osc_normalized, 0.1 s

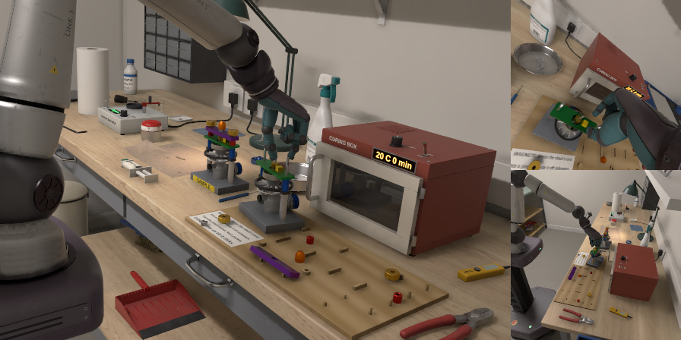R 572 77 162, 0 -2 -100, 97 -24 0, 11, tips 15 28 125, 15 66 126, 6 43 73, -10 41 65, -22 39 59. Base. Camera -97 -702 456, 58 75 -31, 80 -59 7

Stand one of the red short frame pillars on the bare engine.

[-0.004, -0.070, 0.034, 0.007, 0.001, 0.091, 0.78, 0.000, 0.000, 0.000, 0.000, 0.000, 0.000, 0.000, 0.000, 0.000, 0.000, -0.006, 0.001, 0.000, 0.000, 0.000, 0.000, 0.000, 0.000]
